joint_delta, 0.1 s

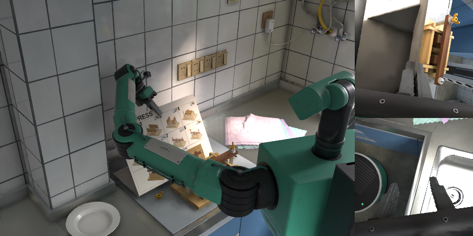R joints 54 94 -41 122 -75 78 -20, 452 -433 235, 26 27 -93, 75 -66 2, 50. L joints 91 41 -75 52 -60 107 -36, 700 326 274, -23 -57 -78, -78 -37 50, 3. Torso joints 585. Base. Camera -687 646 1048, 84 -24 -49, -27 -96 1

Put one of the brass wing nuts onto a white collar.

R500501500500500499500500 L499500500499501501501498 B500500500
